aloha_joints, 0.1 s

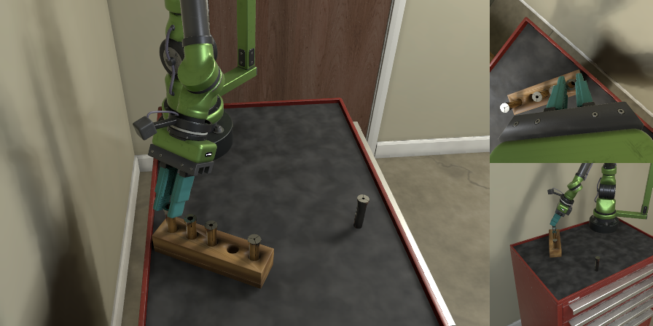R joints -1 1 -40 145 -63 27 -92, 191 -249 95, 5 -48 -88, -99 -11 0, 20. Camera 662 -618 651, -50 60 -62, 77 64 0
[-0.013, 0.016, -0.695, 2.524, -1.097, 0.473, -1.606, 0.21]

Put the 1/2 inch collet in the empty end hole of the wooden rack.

[-0.010, 0.068, -0.700, 2.536, -1.135, 0.409, -1.517, 0.00]
